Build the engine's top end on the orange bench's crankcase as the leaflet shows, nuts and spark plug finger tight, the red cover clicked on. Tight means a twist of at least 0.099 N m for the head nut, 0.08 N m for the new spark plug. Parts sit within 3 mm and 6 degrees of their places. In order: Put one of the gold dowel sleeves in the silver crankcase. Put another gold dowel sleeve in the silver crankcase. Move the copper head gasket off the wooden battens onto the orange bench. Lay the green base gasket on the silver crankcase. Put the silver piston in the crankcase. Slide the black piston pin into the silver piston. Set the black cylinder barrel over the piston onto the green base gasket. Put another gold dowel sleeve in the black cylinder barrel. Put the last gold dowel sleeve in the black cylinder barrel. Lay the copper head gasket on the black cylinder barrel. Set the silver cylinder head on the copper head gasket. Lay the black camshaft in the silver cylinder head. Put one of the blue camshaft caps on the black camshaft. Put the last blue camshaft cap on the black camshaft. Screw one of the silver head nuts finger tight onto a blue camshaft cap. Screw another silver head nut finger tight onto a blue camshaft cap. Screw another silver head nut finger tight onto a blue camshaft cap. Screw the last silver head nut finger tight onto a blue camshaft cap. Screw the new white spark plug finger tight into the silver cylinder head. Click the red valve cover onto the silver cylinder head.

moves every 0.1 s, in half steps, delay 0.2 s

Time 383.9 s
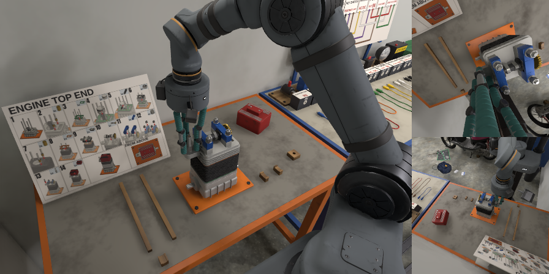C540 R493619383500600499554501584026e535523349

R498500499500384500500
R500500500500382500500
R500500500500382500500
R500500500500384500500
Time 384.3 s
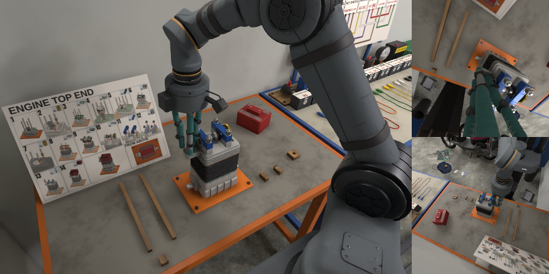C540 R493619383500600500470500595026e535522349

R500500500500384500500e503502497
R500500500500392500500
R500500500500432500500
R499500502500476500500
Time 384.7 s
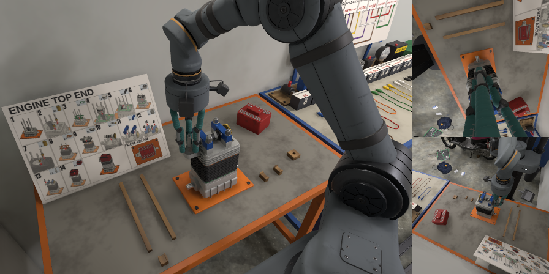C540 R493619383500600500408500539026e534522349

R500500500500496500500
hold
hold
R500500500500502500474
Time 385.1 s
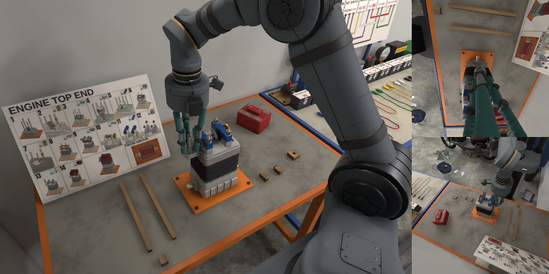C540 R493619383500600500402500519026e534522349

hold
R500500500500500500500
hold
hold
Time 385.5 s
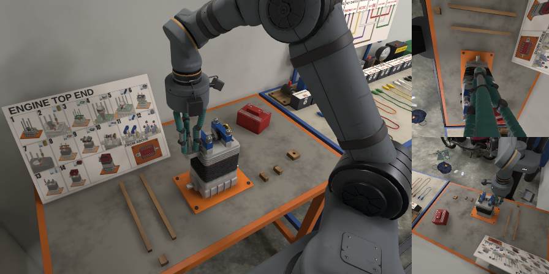C540 R493619383500600500402500520018e534522349

hold
hold
hold
hold
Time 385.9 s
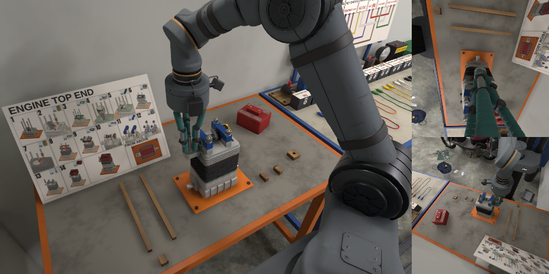C540 R493619383500600500402500520015e534522349

hold
R500500500500548500500
R500500500500596500500
R500500500500614500500
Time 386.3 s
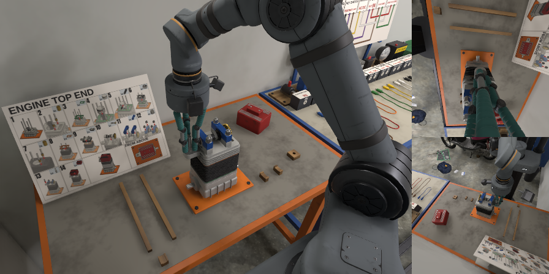C540 R493619383500600500403500523014e534522349

R500500500498614499500
R500500500498614499500e501508503
R500500500501616498500
R500500500500616500500
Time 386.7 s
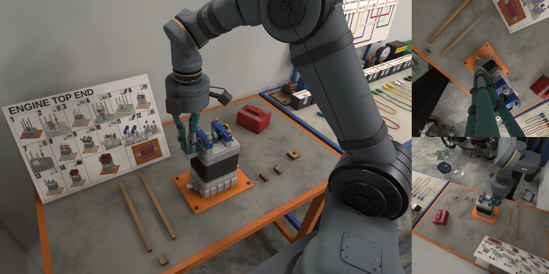C540 R493619383500600499453500588014e534522349

R500500500498614499500
R500500500498614499500
R500500500500616500500
R500500500500616500500e502510501
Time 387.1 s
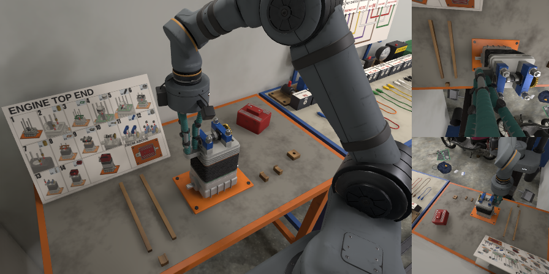C540 R493619383500600499526501597014e535523349

R500500500498616499500
R500500500500614500500
R500500500500614500500
R500500500498616499500
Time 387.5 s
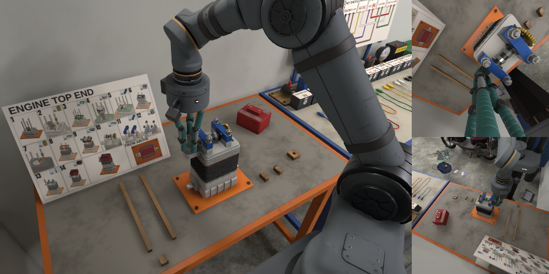C540 R493619383500600499590501543014e535524349

R500500500498612499500
R500500500501590498500e501510498
R500500500501568498500
R500500500500558500500
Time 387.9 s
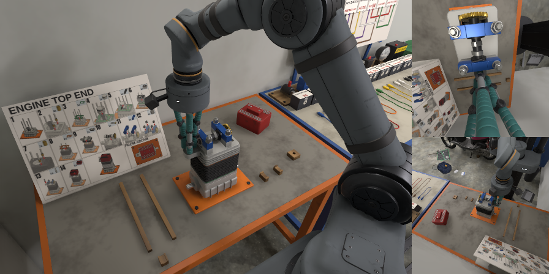C540 R493619383499600499588500453014e536524349

R500500500500556500500
R500500500500556500500
R500500500500554500500
R500500500500542500500
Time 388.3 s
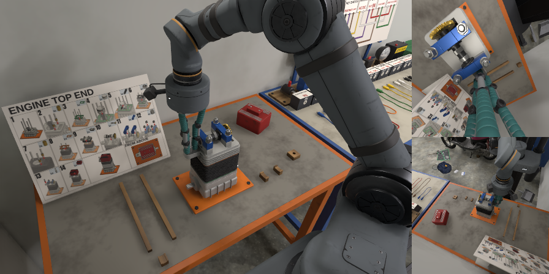C540 R493619383500600500560500420014e536525348

R500500500500494500500
hold
hold
hold
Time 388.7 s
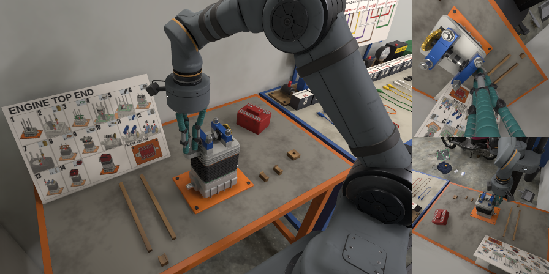C540 R493619383499600500547500412015e536525348

hold
R500500500500500500514
R500500500500500500510
hold
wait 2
